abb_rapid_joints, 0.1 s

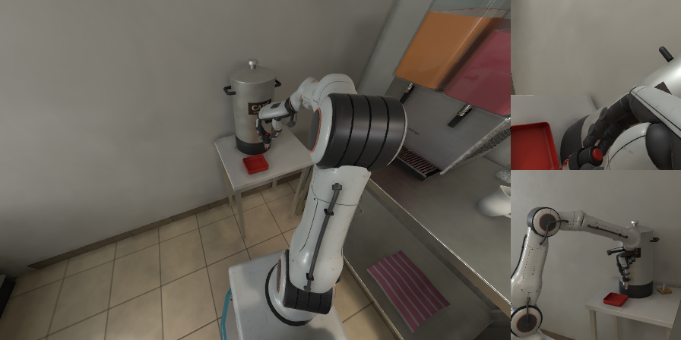R joints 24 14 98 31 63 -114, 658 -115 188, 18 -4 -98, 69 71 10, 21, tips 21 46 176, 35 87 178, 8 89 179, -14 60 80, -31 60 72. Torso joints 406. Base. Camera 18 134 692, 64 -19 -74, -28 -96 0
MoveAbsJ [24.5,13.8,98.0,30.7,62.8,-114.4], vmax, fine, tool0;
g_MoveTo 20.5;
Set_thumb [21.3,46.3,175.5];
Set_index [34.5,87.4,178.0];
Set_middle [8.5,88.9,178.5];
Set_ring [-14.0,60.0,79.6];
Set_little [-31.1,59.6,72.4];
Set_torso [406.5];
Set_base [0.0,0.0,0.0];

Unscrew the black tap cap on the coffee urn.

MoveAbsJ [26.2,22.7,85.5,21.4,85.1,-135.7], vmax, fine, tool0;
g_MoveTo 5.3;
Set_thumb [22.1,59.0,171.9];
Set_index [32.7,78.2,175.2];
Set_middle [8.4,80.2,174.6];
Set_ring [-14.2,60.3,79.2];
Set_little [-30.5,59.6,72.4];
Set_base [0.1,0.0,0.0];
